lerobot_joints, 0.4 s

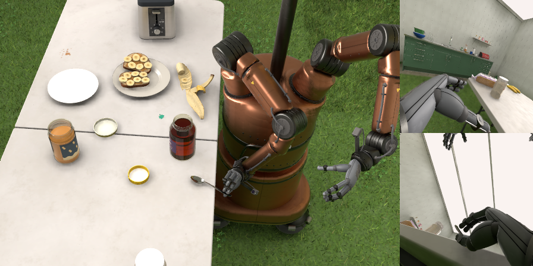R joints -39 118 -36 100 86 -112 25, 441 -165 -7, 89 -47 0, 4 9 100, 12, tips 13 28 104, 20 51 105, 5 54 105, -8 34 55. L joints -1 32 -18 111 -78 -54 106, 548 102 236, 8 -93 -35, -100 -6 -5, 81, tips 13 10 103, 18 -89 104, 3 -89 105, -11 -90 102. Torso joints 23. Camera 1420 -239 1399, -66 -2 -75, -6 100 3
{"right_j1.pos": -39.4, "right_j2.pos": 118.2, "right_j3.pos": -35.8, "right_j4.pos": 99.7, "right_j5.pos": 85.9, "right_j6.pos": -112.3, "right_j7.pos": 25.0, "right_grip.pos": 15, "right_thumb_x.pos": 13.1, "right_thumb_y.pos": 28.1, "right_thumb_z.pos": 103.5, "right_index_x.pos": 19.6, "right_index_y.pos": 51.5, "right_index_z.pos": 105.2, "right_middle_x.pos": 5.1, "right_middle_y.pos": 53.6, "right_middle_z.pos": 104.7, "right_ring_x.pos": -8.3, "right_ring_y.pos": 33.8, "right_ring_z.pos": 55.2, "left_j1.pos": -1.3, "left_j2.pos": 31.8, "left_j3.pos": -17.7, "left_j4.pos": 110.9, "left_j5.pos": -77.6, "left_j6.pos": -53.9, "left_j7.pos": 105.9, "left_grip.pos": 100, "left_thumb_x.pos": 12.6, "left_thumb_y.pos": 10.3, "left_thumb_z.pos": 103.3, "left_index_x.pos": 17.8, "left_index_y.pos": -89.0, "left_index_z.pos": 104.3, "left_middle_x.pos": 3.3, "left_middle_y.pos": -89.5, "left_middle_z.pos": 105.3, "left_ring_x.pos": -10.6, "left_ring_y.pos": -90.1, "left_ring_z.pos": 102.1, "t1.pos": 22.7}

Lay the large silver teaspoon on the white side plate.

{"right_j1.pos": -39.3, "right_j2.pos": 118.4, "right_j3.pos": -35.9, "right_j4.pos": 99.3, "right_j5.pos": 86.0, "right_j6.pos": -112.4, "right_j7.pos": 24.6, "right_grip.pos": 18, "right_thumb_x.pos": 13.1, "right_thumb_y.pos": 27.7, "right_thumb_z.pos": 104.8, "right_index_x.pos": 19.7, "right_index_y.pos": 50.6, "right_index_z.pos": 105.5, "right_middle_x.pos": 5.1, "right_middle_y.pos": 51.5, "right_middle_z.pos": 105.6, "right_ring_x.pos": -8.4, "right_ring_y.pos": 33.7, "right_ring_z.pos": 55.0, "left_j1.pos": -1.3, "left_j2.pos": 31.9, "left_j3.pos": -17.7, "left_j4.pos": 110.9, "left_j5.pos": -77.6, "left_j6.pos": -53.9, "left_j7.pos": 105.9, "left_grip.pos": 100, "left_thumb_x.pos": 12.6, "left_thumb_y.pos": 10.3, "left_thumb_z.pos": 103.3, "left_index_x.pos": 17.8, "left_index_y.pos": -89.0, "left_index_z.pos": 104.3, "left_middle_x.pos": 3.3, "left_middle_y.pos": -89.5, "left_middle_z.pos": 105.3, "left_ring_x.pos": -10.6, "left_ring_y.pos": -90.1, "left_ring_z.pos": 102.1, "t1.pos": 22.7}
